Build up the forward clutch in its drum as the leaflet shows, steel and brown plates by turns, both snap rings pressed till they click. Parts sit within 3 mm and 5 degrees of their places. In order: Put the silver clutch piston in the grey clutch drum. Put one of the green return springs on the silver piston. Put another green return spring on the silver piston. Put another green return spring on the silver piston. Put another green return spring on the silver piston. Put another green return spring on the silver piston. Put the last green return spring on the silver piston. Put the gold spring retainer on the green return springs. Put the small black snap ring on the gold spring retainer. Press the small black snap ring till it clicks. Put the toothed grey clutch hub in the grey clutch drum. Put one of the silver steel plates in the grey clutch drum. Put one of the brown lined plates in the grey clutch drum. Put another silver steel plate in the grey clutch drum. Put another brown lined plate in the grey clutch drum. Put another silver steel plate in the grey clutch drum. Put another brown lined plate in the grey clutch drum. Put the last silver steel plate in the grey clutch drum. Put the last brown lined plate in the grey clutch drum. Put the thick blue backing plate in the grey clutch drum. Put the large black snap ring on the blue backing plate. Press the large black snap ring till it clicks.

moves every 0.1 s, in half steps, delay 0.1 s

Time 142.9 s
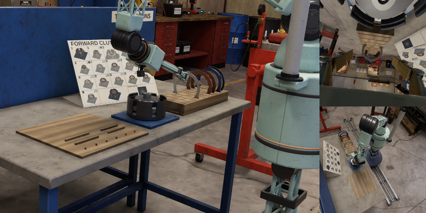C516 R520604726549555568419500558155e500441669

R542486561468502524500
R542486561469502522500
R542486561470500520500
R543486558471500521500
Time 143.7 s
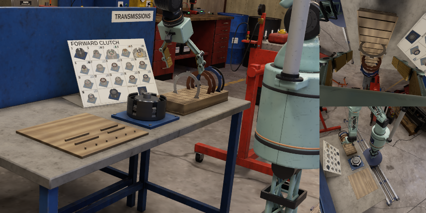C516 R537598750527589537419500558155e537408709

R534492547479502515500
R530494545479500515500
R530494545479500515500
R531492542481500514500
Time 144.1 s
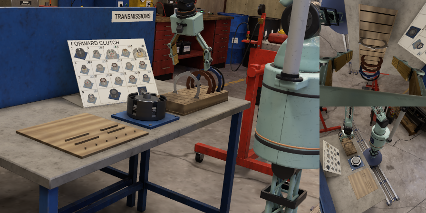C516 R544597760517596522419501558155e555401725

R527494537484500512500
R520496530488500511500
R516498525489500508500
R516498525490500507500
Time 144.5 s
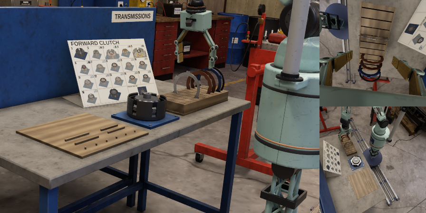C516 R550596767508599510419500558155e566399734

R517498527490500507500
R521500529489500508500
R526500538489500508500
R530504545490500507500
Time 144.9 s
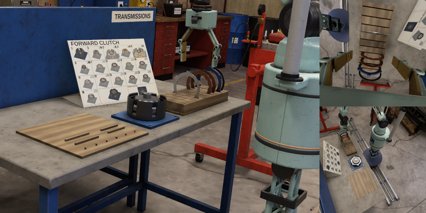C516 R554596773503600503419500559155e575399742

R527508540492500506500
R519516526
R511518515
hold
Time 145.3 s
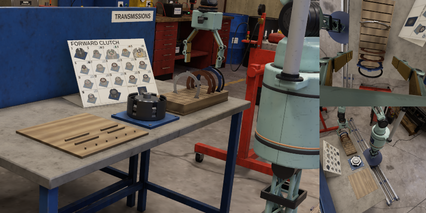C516 R558599780500600499419501559155e579402750

R501502502
R500500500
hold
hold
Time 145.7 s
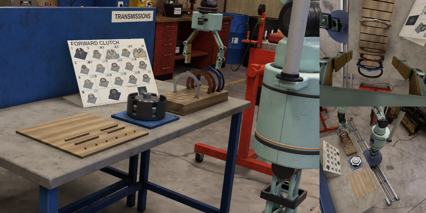C516 R558599780500600500419500558155e579402750

hold
R500524500
R499548498
R497576500
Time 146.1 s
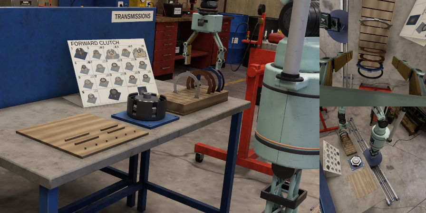C516 R558604780500600500419500558155e576406754

R499586498
R500584500
R500572500
R500550497
